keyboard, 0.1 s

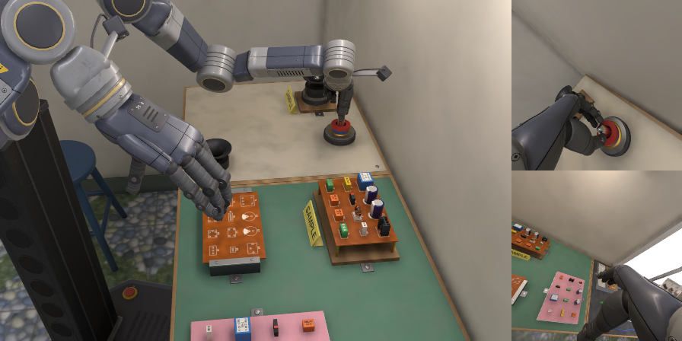R -105 400 452, 0 100 0, 98 0 -21, 96, tips 15 -12 123, 21 106 124, 4 106 125, -13 107 122, -28 104 102. L 214 696 1088, 0 100 0, -22 0 -97, 18, tips 15 -31 125, 24 -63 125, 7 -63 126, -10 -40 66, -21 -39 60. Base. Camera 777, -1 63 77, 100 2 0

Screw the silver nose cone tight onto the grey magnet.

L> x3 thumb 0 -4 0 index 0 2 0 middle 0 2 0
